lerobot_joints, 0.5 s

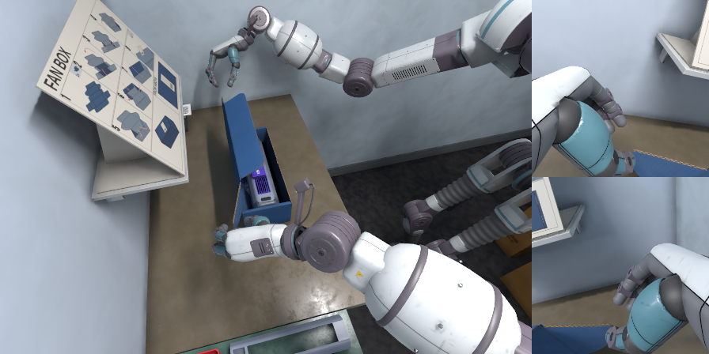R joints 65 31 8 73 56 -78 19, 893 -455 262, 18 69 -71, 97 -26 -1, 34, tips 21 31 153, 30 85 155, 6 85 155. L joints 97 51 -77 97 52 -40 93, 881 150 266, 23 -67 -70, -94 -33 0, 38, tips 21 -29 153, 29 -87 155, 6 -87 155. Torso joints 474. Base. Camera 840 462 846, -6 -61 -79, -99 13 -3
{"right_j1.pos": 65.3, "right_j2.pos": 30.5, "right_j3.pos": 8.2, "right_j4.pos": 73.2, "right_j5.pos": 56.3, "right_j6.pos": -77.7, "right_j7.pos": 19.4, "right_grip.pos": 28, "right_thumb_x.pos": 21.1, "right_thumb_y.pos": 30.8, "right_thumb_z.pos": 153.3, "right_index_x.pos": 29.6, "right_index_y.pos": 85.1, "right_index_z.pos": 154.8, "right_middle_x.pos": 5.7, "right_middle_y.pos": 84.8, "right_middle_z.pos": 154.6, "left_j1.pos": 96.6, "left_j2.pos": 51.0, "left_j3.pos": -77.4, "left_j4.pos": 97.2, "left_j5.pos": 51.9, "left_j6.pos": -40.0, "left_j7.pos": 93.1, "left_grip.pos": 32, "left_thumb_x.pos": 21.1, "left_thumb_y.pos": -28.7, "left_thumb_z.pos": 153.3, "left_index_x.pos": 29.4, "left_index_y.pos": -87.4, "left_index_z.pos": 154.8, "left_middle_x.pos": 5.8, "left_middle_y.pos": -87.4, "left_middle_z.pos": 154.6, "t1.pos": 473.7, "forward.pos": 0.0, "left.pos": 0.0, "turn_left.pos": 0.0}

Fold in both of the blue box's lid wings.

{"right_j1.pos": 60.6, "right_j2.pos": 28.1, "right_j3.pos": 10.4, "right_j4.pos": 77.4, "right_j5.pos": 56.8, "right_j6.pos": -72.0, "right_j7.pos": 17.4, "right_grip.pos": 29, "right_thumb_x.pos": 21.1, "right_thumb_y.pos": 30.3, "right_thumb_z.pos": 153.7, "right_index_x.pos": 29.6, "right_index_y.pos": 85.2, "right_index_z.pos": 155.3, "right_middle_x.pos": 5.7, "right_middle_y.pos": 85.0, "right_middle_z.pos": 154.7, "left_j1.pos": 92.8, "left_j2.pos": 48.9, "left_j3.pos": -75.6, "left_j4.pos": 98.4, "left_j5.pos": 40.8, "left_j6.pos": -38.4, "left_j7.pos": 98.6, "left_grip.pos": 32, "left_thumb_x.pos": 21.2, "left_thumb_y.pos": -28.6, "left_thumb_z.pos": 153.3, "left_index_x.pos": 29.3, "left_index_y.pos": -87.4, "left_index_z.pos": 154.8, "left_middle_x.pos": 5.8, "left_middle_y.pos": -87.6, "left_middle_z.pos": 154.6, "t1.pos": 473.6, "forward.pos": 0.0, "left.pos": 0.1, "turn_left.pos": 0.0}
